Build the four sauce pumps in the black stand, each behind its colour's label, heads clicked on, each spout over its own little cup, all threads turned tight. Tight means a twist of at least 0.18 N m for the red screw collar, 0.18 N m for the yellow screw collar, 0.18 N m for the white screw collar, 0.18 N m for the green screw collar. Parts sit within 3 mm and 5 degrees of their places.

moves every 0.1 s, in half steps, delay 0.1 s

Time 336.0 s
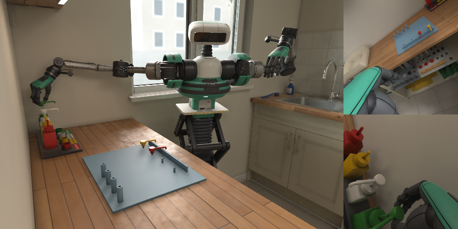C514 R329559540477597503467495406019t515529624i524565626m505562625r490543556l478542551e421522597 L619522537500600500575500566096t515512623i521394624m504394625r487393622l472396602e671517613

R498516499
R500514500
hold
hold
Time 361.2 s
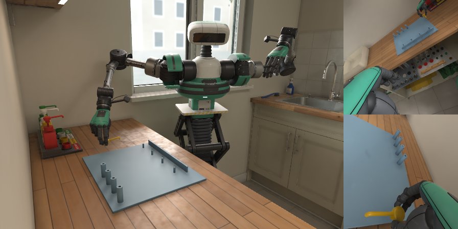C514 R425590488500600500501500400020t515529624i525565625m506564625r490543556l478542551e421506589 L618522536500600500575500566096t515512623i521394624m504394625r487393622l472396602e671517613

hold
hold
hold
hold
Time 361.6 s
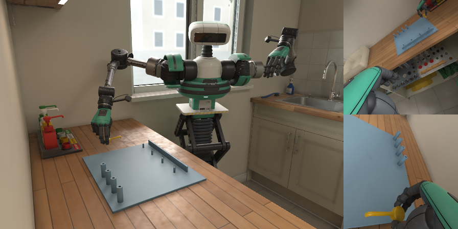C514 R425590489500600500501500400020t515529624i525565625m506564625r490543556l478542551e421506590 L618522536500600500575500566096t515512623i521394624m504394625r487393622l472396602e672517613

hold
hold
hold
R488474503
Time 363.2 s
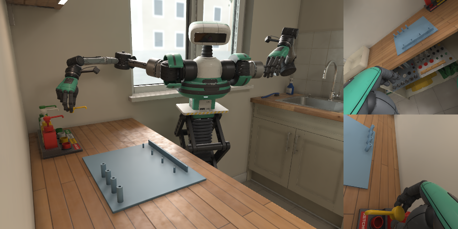C514 R382556502490599499506500400020t516529624i524565625m506563624r490543556l478542551e423509600 L619522537500600500575500566096t515512623i521394624m504394625r487393622l472396602e672517613

R405474518501498508500t503530488i497482494m500488495
R405482512502498507500t504531487i497481493m500487494
R408492504501498506500
R425508495t504531487
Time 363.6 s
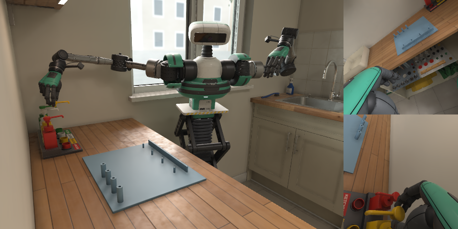C514 R361551505486599499509501400020t516530624i524565625m506563624r490543556l478542551e421512591 L619522537500600500575500566096t515512623i521394624m504394625r487393622l472396602e672517613

R444516489500500503500
R469512492
hold
Rt503528489i498483494m500489496
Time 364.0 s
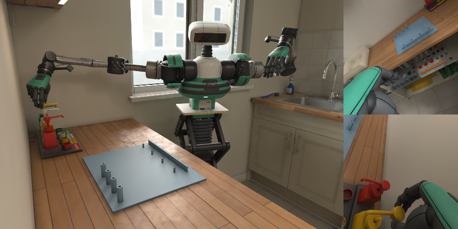C514 R351554503485599499509501400020t516530624i524565625m506563624r490543556l478542551e419514577 L619522536500600500575500566096t515512623i521394624m504394625r487393622l472396602e672517613

Rt502521492i498486495m500492497
R500502500t502521493
R502514504498500499500
R504524508498500496500i498487496
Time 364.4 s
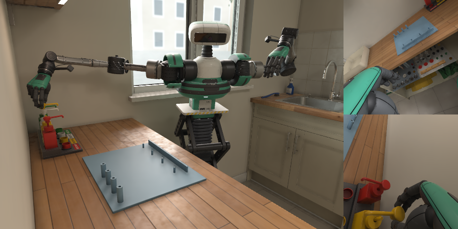C514 R351554504484599499509501400020t515529624i524565625m506563625r490543556l478542551e419514578 L619522537500600500575500566096t515512623i521394624m504394625r487393622l472396602e672517613

R505526511498500493500
R505526511498498493500
R501522508
R500518503
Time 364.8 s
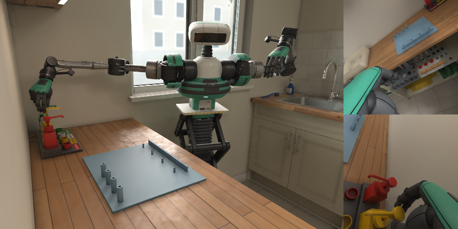C514 R352560506488599497510499401020t515529624i524565625m506563625r490543556l478542551e419516580 L619522537500600500575500566096t515512623i521394624m504394625r487393622l472396602e672517613

R500516500
R500514500
hold
Rt503525491i498485495m500490496
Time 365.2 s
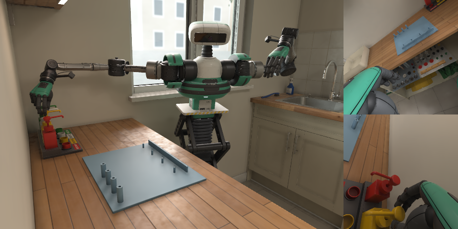C514 R352563506488599497510498401020t515529624i524565625m506563624r490543556l478542551e419517580 L619522537500600500575500566096t515512623i521394624m504394625r487393622l472396602e672517613

Rt503528489i497483494m500489495
Rt504531487i497482493m499487494
R500506500
R500516500
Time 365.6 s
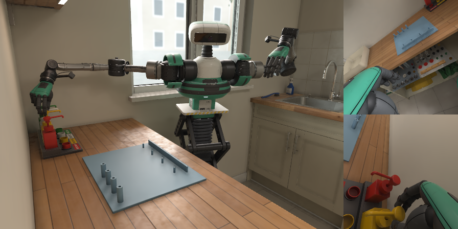C514 R352563506488599497510498401019t515530624i524565625m506563624r490543556l478542551e419517580 L619522537500600500575500566096t515512623i521394624m504394625r487393622l472396602e672517613

R499526502m500488495
R499528502
R497530500
hold
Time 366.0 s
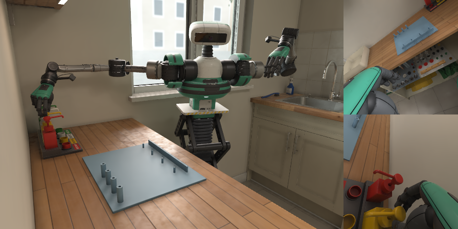C514 R352565506488599496510497401019t513530623i524564625m505563624r490543556l478542551e419518580 L619522537499600500575501566096t515512623i521394624m504394625r487393622l472396602e672517613

Rt505531487i498484495m500487495
R498500499t504529488i498484495m500486494
R500478500t504524490i497484495
R502474501t503520492i497485495m500489496
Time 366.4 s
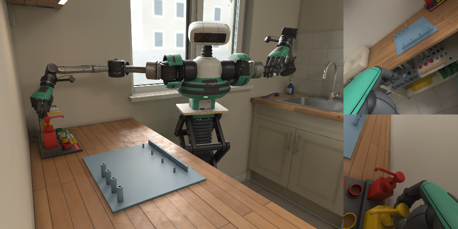C514 R352567506489599497510498401008t515538621i524562624m505559623r490543556l478542551e419519581 L619522537500600500575500566096t515512623i521394624m504394625r487393622l472396602e672517613

R502478501t502513495i498488496m500493497
Rt502513496i499489497m500494498
R500496500t501513496
Rt502517494i497487496m500491496
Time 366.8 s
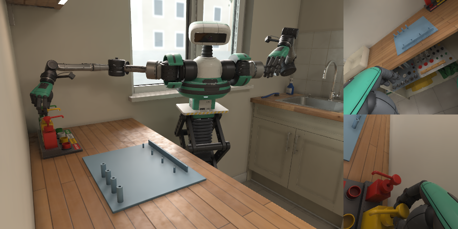C514 R352563506488599497510498401009t515536622i524561625m505559624r490543556l478542551e419518580 L619522537500600500575500566096t515512623i521394624m504394625r487393622l472396602e672517613

R500498500t502519493i497487496
Rt502518493
Rt502517494i498488496m500492497
R500500500t501515495i498489496m500493497
R500506500500504500500t501514496i498489497m500494498
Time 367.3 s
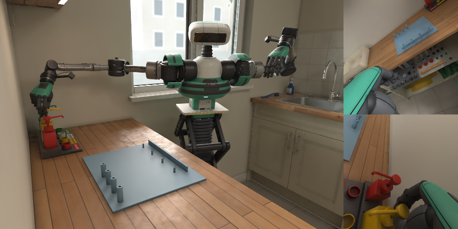C514 R352563506488599497510498401009t514536622i524561625m506558624r490543556l478542551e419518580 L619522537500600500575500566096t515512623i521394624m504394625r487393622l472396602e672517613

R500514500500508500500t501513496i498490497
R500516500500508500500t501512496i499491497m500495498
R500514500500508500500t501511497i499492498
R500510500500508500500t501509497i499493498m500496498
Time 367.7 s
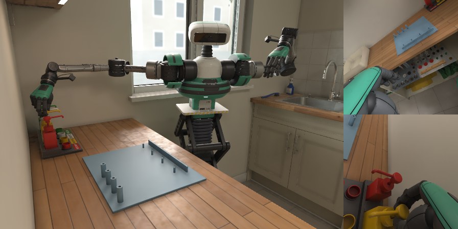C514 R352566506489599498506498400010t514535623i524560625m506559624r490543556l478542551e419518582 L619522537500600500575500566096t515512623i521394624m504394625r487393622l472396602e672517613

R500506500500506500500t501509498
Rt501508498i498494498m500497499
R502500501500502500500t501507498
Ri499495498m500498499
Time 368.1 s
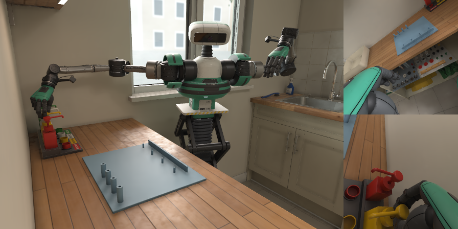C514 R352568506489599498502498400010t513534623i524560625m506559624r490543556l478542551e419518583 L619522537500600500575500566096t515512623i521394624m504394625r487393622l472396602e672517613

R500500500t502506499
hold
R500500500500506500500t502508498m500497499
R500500500500512500500i498494499
